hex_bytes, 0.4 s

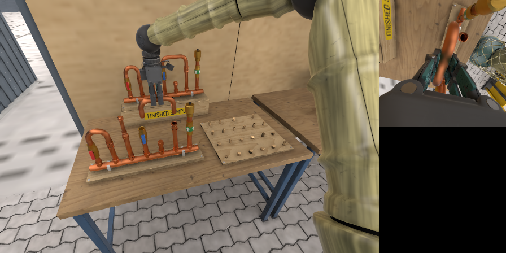R -139 349 653, 0 100 0, 27 0 -96, 20. Base. Head -14 37. Camera 651, 0 60 80, 100 0 0

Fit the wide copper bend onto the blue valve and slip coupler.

7E7868810800800800FF7800800800800800
